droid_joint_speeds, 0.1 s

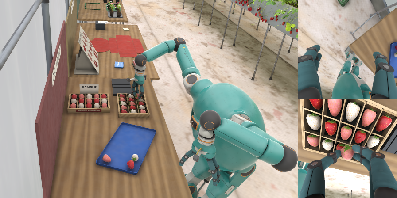R joints 85 125 -63 125 111 -78 103, 342 -441 83, 0 0 -100, 17 -99 0, 27, tips 0 -23 145, 12 19 147, -12 21 147. L joints 140 111 -87 111 -66 109 -21, 376 412 226, 0 0 -100, 59 -81 0, 126, tips 0 75 145, 12 -74 147, -12 -74 147. Torso joints 395. Camera 905 1157 1027, -32 -81 -50, -94 32 8

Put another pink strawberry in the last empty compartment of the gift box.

[-0.13, 0.48, -0.36, -0.22, 0.10, 0.26, -0.32, 0.82, 0.000, 0.000, 0.000, 0.000, 0.000, 0.000, 0.000, 0.000, 0.000, 0.00, 0.00, 0.00, 0.00, 0.00, 0.00, 0.00, 0.00, 0.000, 0.000, 0.000, 0.000, 0.000, 0.000, 0.000, 0.000, 0.000, 0.000]
